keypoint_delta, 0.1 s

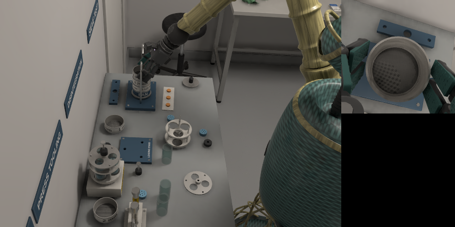R -54 925 1255, -58 81 -1, -2 0 100, 84. Camera 1868, 5 68 73, 100 -7 0

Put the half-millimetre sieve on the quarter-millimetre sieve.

R500500500499500493499500508
